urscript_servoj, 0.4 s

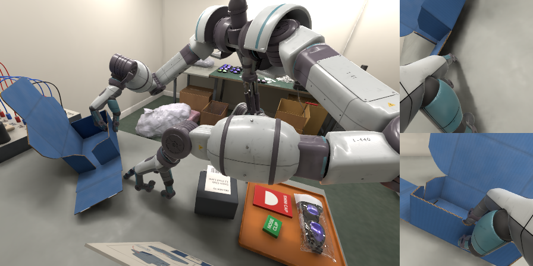R joints 59 34 -43 122 35 -90 63, 630 -41 94, -13 27 -95, 99 -1 -14, 0, tips 24 49 153, 33 66 155, 6 65 154. L joints 68 71 -68 124 56 -51 4, 559 275 4, 2 19 -98, -65 75 13, 72, tips 24 -23 134, 38 -177 119, 8 -54 93. Torso joints 472. Base. Camera 668 677 491, -46 -72 -51, -87 49 9
servoj([1.0241, 0.5875, -0.7463, 2.1335, 0.6159, -1.5741, 1.0921]) # right
rq_move(255) # right
set_thumb([0.024, 0.049, 0.153]) # right
set_index([0.033, 0.066, 0.155]) # right
set_middle([0.006, 0.065, 0.154]) # right
servoj([1.1928, 1.2418, -1.1882, 2.1592, 0.9824, -0.8838, 0.0686]) # left
rq_move(101) # left
set_thumb([0.024, -0.023, 0.134]) # left
set_index([0.038, -0.177, 0.119]) # left
set_middle([0.008, -0.054, 0.093]) # left
set_torso([0.472])
set_base([0.000, 0.000, 0.0000])

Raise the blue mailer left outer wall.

servoj([1.0160, 0.5913, -0.7461, 2.1405, 0.6048, -1.5611, 1.0942]) # right
set_thumb([0.024, 0.077, 0.141]) # right
set_index([0.028, 0.046, 0.145]) # right
set_middle([0.007, 0.056, 0.150]) # right
servoj([1.2058, 1.2107, -1.1819, 2.1295, 0.9911, -0.8996, 0.0566]) # left
rq_move(100) # left
